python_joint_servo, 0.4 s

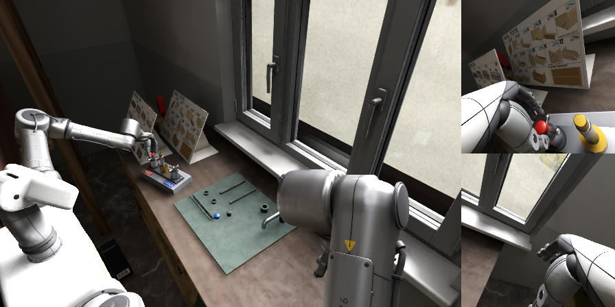R joints 85 109 -45 102 -89 98 -137, 454 -480 1225, 0 1 -100, 88 -48 0, 104, tips 9 -10 133, 25 112 135, 7 113 135, -11 113 131. L joints 94 99 -115 116 54 -55 93, 584 562 915, 0 -1 -100, -77 -64 0, 34, tips 14 -26 135, 26 -76 135, 7 -76 135, -11 -44 71. Torso joints 621. Base. Camera 101 -566 1690, 55 61 -57, 71 -70 -5
right.servo_j([1.488, 1.903, -0.788, 1.775, -1.556, 1.708, -2.387])
right.gripper.move(0.104)
right.move_thumb(0.009, -0.010, 0.133)
right.move_index(0.025, 0.112, 0.135)
right.move_middle(0.007, 0.113, 0.135)
right.move_ring(-0.011, 0.113, 0.131)
left.servo_j([1.643, 1.726, -2.006, 2.030, 0.939, -0.965, 1.619])
left.gripper.move(0.034)
left.move_thumb(0.014, -0.026, 0.135)
left.move_index(0.026, -0.076, 0.135)
left.move_middle(0.007, -0.076, 0.135)
left.move_ring(-0.011, -0.044, 0.071)
torso.move(0.621)
base.move(0.000, 0.000, 0.000)

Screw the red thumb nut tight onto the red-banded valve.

right.servo_j([1.487, 1.905, -0.788, 1.776, -1.554, 1.706, -2.387])
left.servo_j([1.670, 1.507, -1.964, 1.915, 1.216, -1.484, 2.279])
left.move_index(0.026, -0.075, 0.135)
left.move_ring(-0.011, -0.043, 0.071)
